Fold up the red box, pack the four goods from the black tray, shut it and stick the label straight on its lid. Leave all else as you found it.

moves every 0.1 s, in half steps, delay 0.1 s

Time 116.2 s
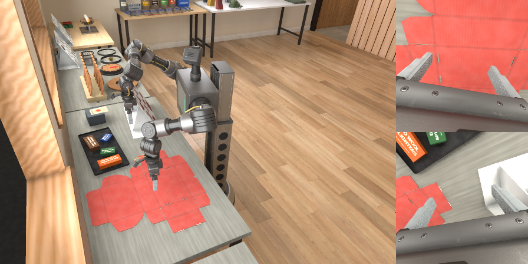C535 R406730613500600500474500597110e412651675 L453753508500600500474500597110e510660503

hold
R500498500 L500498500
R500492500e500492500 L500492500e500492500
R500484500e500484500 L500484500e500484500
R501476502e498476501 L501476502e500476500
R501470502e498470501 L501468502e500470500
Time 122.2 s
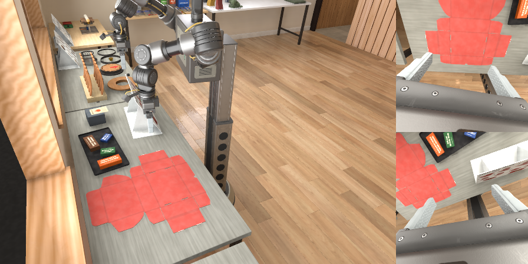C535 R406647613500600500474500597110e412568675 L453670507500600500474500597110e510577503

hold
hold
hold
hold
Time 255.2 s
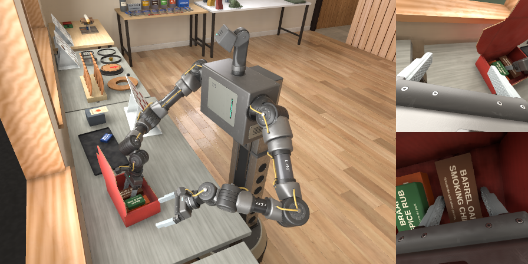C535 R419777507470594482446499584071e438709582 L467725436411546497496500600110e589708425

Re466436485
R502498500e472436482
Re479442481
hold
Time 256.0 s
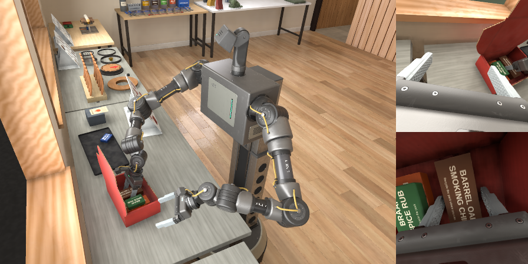C535 R419777507471594482446499584071e430692577 L467725436411546497496500600110e589708425

R502490500
R508450503e488472500
R511408508e477448503
R511384508e472422498
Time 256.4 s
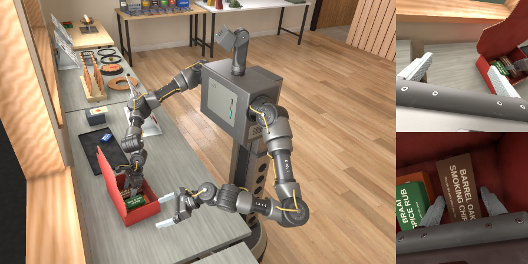C535 R420774507471594482446500584071e429690578 L467725436412546497496500600110e589708425

R506392515500500500504e469404502
R485434546502494500500e465414533
R462474579502486498500e462448579
R449498600503482496500e463478614
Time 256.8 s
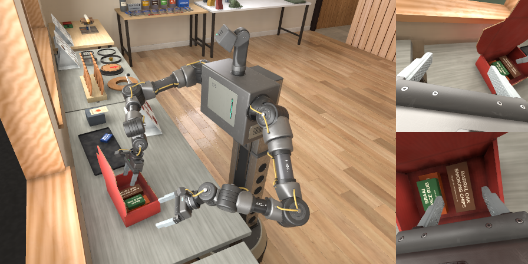C535 R420754512470594481444499583075e422673580 L467725435411546497496500600110e589708425

R444502605503482496500e472492621
R444502605502480498500
R447502601502480498500
R449502598502482500500
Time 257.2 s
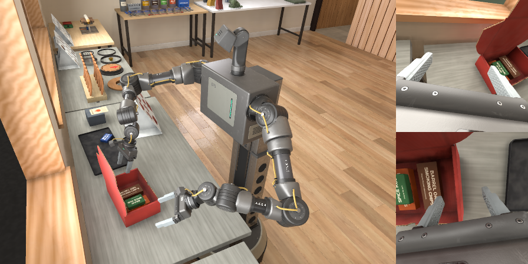C535 R409754533475594479434499575075e416670605 L467725436412546497496500600110e589708425

R449502600500482498500
R444502603500482498500
R445502601502482498500
R447502601502482500500
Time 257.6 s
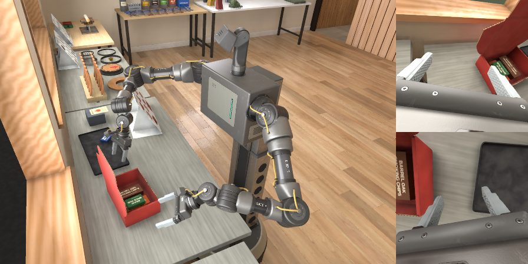C535 R398754553479595476424499565075e417669628 L467725436411546497496500600110e589708425

R447502601502482500500
R447502599502482500500
R447502599502482498500e521482562
R447502601500480498500e520484554
